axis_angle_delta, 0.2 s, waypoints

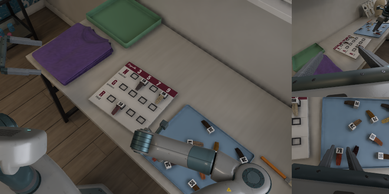R 482 -130 54, 44 -8 -89, -19 -98 0, 42. L 371 458 258, 74 -58 -34, -65 -75 -14, 128. Base. Camera 100 -334 1103, 42 34 -84, 66 -75 2

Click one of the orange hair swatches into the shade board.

right position: 0.0 0.1 -2.3; rotation: -0.09 -0.16 0.98 1.9
left position: 0.0 0.0 0.0; rotation: 0.76 -0.64 -0.06 0.1
base: 0.0 0.0 0.0
